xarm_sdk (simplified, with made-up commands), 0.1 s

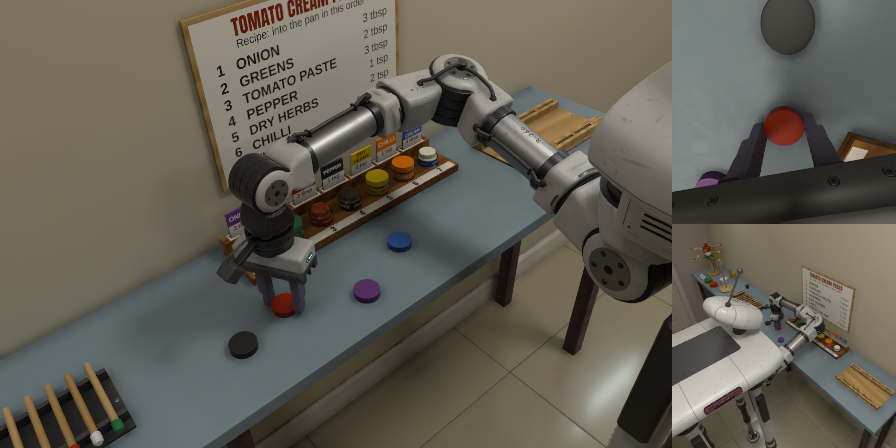R 578 356 736, 0 0 -100, 86 50 0, 41. Base. Camera 16 618 1379, 65 -43 -63, -61 -79 -8
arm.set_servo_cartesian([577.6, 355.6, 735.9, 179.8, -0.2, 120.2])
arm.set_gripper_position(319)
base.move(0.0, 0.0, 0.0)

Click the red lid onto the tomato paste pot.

arm.set_servo_cartesian([577.6, 355.6, 739.9, 180.0, -0.2, 120.3])
arm.set_gripper_position(243)
base.move(0.0, 0.1, 0.0)
